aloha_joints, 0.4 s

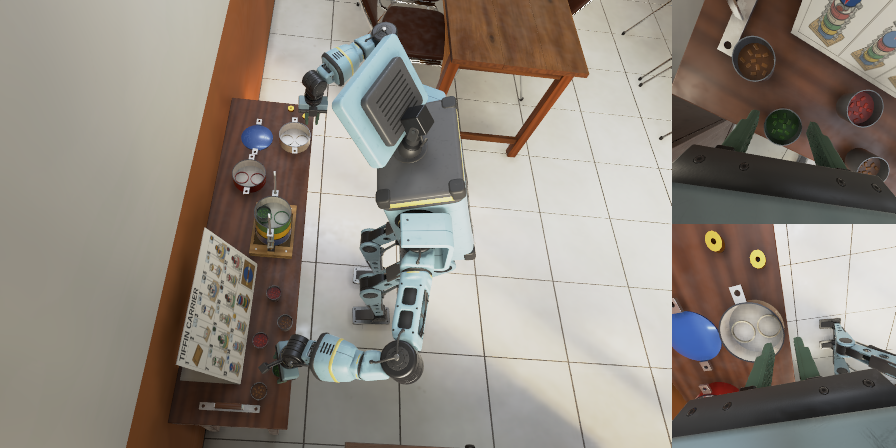R joints 131 79 -121 120 86 -76 -54, 391 -403 130, 0 0 -100, -100 -9 0, 28. L joints 102 86 -106 100 74 -51 -144, 428 553 45, 25 7 -97, 26 -97 0, 67. Torso joints 432. Base. Camera 383 841 1586, -7 -47 -88, -99 -4 10
[1.788, 1.503, -1.850, 1.747, 1.288, -0.886, -2.510, 0.61, 2.281, 1.374, -2.116, 2.089, 1.492, -1.322, -0.947, 0.26, 0.432, 0.000, 0.000, 0.000]

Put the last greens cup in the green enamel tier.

[1.761, 1.487, -1.861, 1.728, 1.277, -0.848, -2.500, 0.61, 2.281, 1.374, -2.116, 2.089, 1.492, -1.322, -0.947, 0.26, 0.432, 0.000, 0.000, 0.000]
